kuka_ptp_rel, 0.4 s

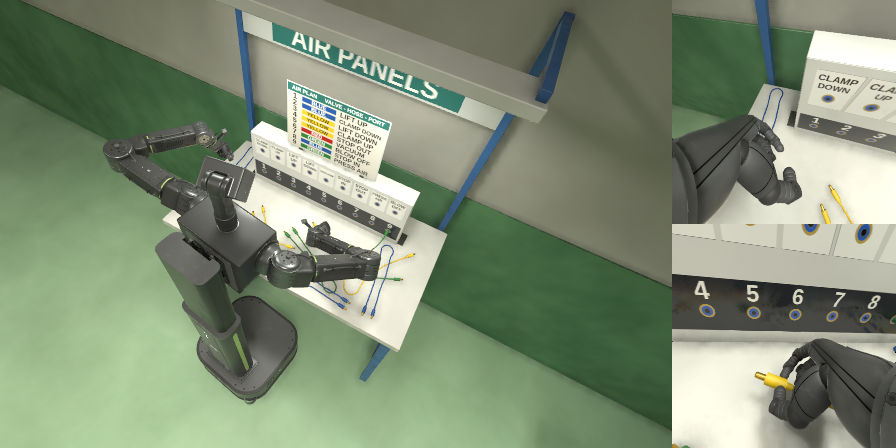R joints 70 40 -113 116 4 -58 142, 475 -56 838, 17 53 -83, 95 -31 0, 3, tips 15 27 90, 17 49 92, 6 37 55, -8 33 50, -18 33 45. L joints 56 104 -57 126 90 -58 87, 405 372 1052, 10 -61 -78, -64 -64 42, 14, tips 14 -21 90, 14 -58 92, 5 -37 62, -8 -34 55, -18 -33 50. Torso joints 742. Base. Camera -328 -570 2212, 52 27 -81, 58 -81 10

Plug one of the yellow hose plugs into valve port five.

R: PTP_REL {A1 0.40, A2 0.12, A3 -0.04, A4 0.34, A5 0.37, A6 -0.12, A7 -0.10}
R: GRIP(0.0)
R: SET_middle({middle_x 0.0, middle_y 0.5, middle_z -1.0})
R: SET_ring({ring_x 0.1, ring_y 0.4, ring_z -0.9})
R: SET_little({little_x -0.5, little_y 1.1, little_z -1.4})
L: PTP_REL {A1 -0.06, A2 0.01, A3 -0.12, A4 0.02, A5 -0.11, A6 0.16, A7 0.03}
L: GRIP(13.9)
SET_torso({t1 0.9})
